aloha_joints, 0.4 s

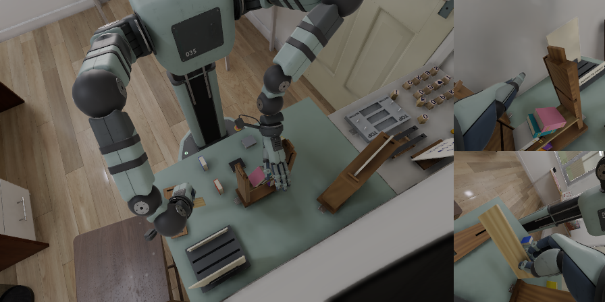R joints 117 12 -3 75 -26 -74 -160, 481 -237 161, 10 19 -98, -98 21 -6, 1, tips 13 34 105, 20 47 106, 5 47 106, -8 31 49. L joints 113 17 53 114 37 31 7, 497 1 173, 1 -36 -93, -100 -1 -1, 25, tips 47 -87 62, 22 -121 81, 4 -129 85, -15 -121 82. Torso joints 776. Base. Camera 748 -182 891, -44 14 -89, 46 88 -9
[1.974, 0.301, 0.920, 1.994, 0.649, 0.535, 0.118, 0.31, 0.047, -0.087, 0.062, 0.022, -0.121, 0.081, 0.004, -0.129, 0.085, -0.015, -0.121, 0.082, 2.050, 0.210, -0.044, 1.310, -0.448, -1.292, -2.795, 0.01, 0.013, 0.034, 0.105, 0.020, 0.047, 0.106, 0.005, 0.047, 0.106, -0.008, 0.031, 0.049, 0.776, 0.000, 0.000, 0.000]

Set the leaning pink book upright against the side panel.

[1.959, 0.305, 0.911, 1.991, 0.627, 0.549, 0.103, 0.32, 0.048, -0.087, 0.063, 0.022, -0.120, 0.082, 0.004, -0.129, 0.086, -0.015, -0.121, 0.083, 2.050, 0.209, -0.044, 1.309, -0.448, -1.292, -2.795, 0.00, 0.015, 0.052, 0.097, 0.018, 0.038, 0.102, 0.005, 0.038, 0.101, -0.008, 0.032, 0.050, 0.776, 0.000, 0.000, 0.000]
